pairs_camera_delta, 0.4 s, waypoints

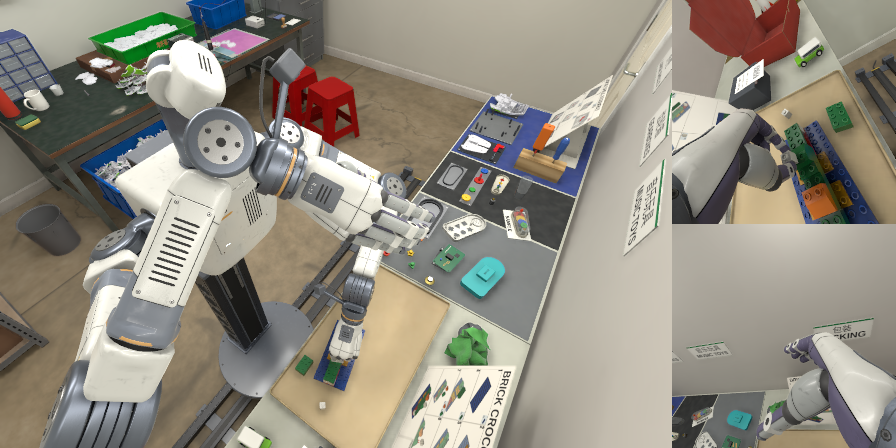R 73 -36 457, 61 2 79, 66 55 -52, 96, tips 15 -12 123, 21 106 124, 4 106 125, -13 107 122, -28 104 102. L 11 363 956, 1 63 77, 34 -73 59, 3, tips 15 -35 124, 16 -59 125, 7 -45 63, -10 -42 56, -22 -42 51. Base. Camera 1052, 0 -64 -77

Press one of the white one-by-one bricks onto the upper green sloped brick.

R: position x=+1 y=+1 z=+0 | L: position x=+1 y=+5 z=+13 rotation rx=+1.0 ry=-0.1 rz=+0.1 grip=-2 thumb thumb_x=+1 thumb_y=-14 thumb_z=-5 index index_x=+3 index_y=+14 index_z=-6 middle middle_x=+0 middle_y=+1 middle_z=+0 ring ring_x=+0 ring_y=+0 ring_z=+0 little little_x=+1 little_y=+1 little_z=+1 | base forward=+0 left=+0 turn_left=+0.0
